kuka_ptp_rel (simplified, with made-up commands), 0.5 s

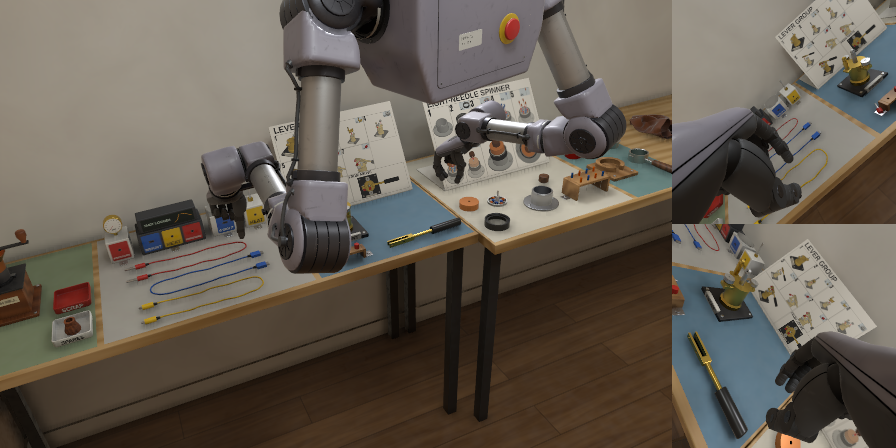R joints -33 13 116 9 -45 -8, 298 -322 952, 3 -12 -99, 98 22 0, 28, tips 16 25 124, 22 68 125, 5 68 125, -11 40 66, -27 38 59. L joints -28 22 128 24 -61 -7, 331 300 1030, 0 0 -100, -94 34 0, 14, tips 15 -26 124, 22 -66 126, 5 -44 74, -11 -40 66, -27 -38 59. Torso joints 769. Base. Camera -707 708 1669, 72 -46 -51, -58 -81 -8

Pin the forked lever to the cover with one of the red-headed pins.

R: PTP_REL {A1 0.07, A2 -0.12, A3 -0.02, A4 -0.02, A5 -0.04, A6 -0.08}
R: GRIP(28.4)
L: PTP_REL {A1 0.03, A2 0.14, A3 -0.02, A4 0.05, A5 0.04, A6 0.08}
L: GRIP(13.7)
SET_base({forward -9.1, left -0.1, turn_left -10.66})
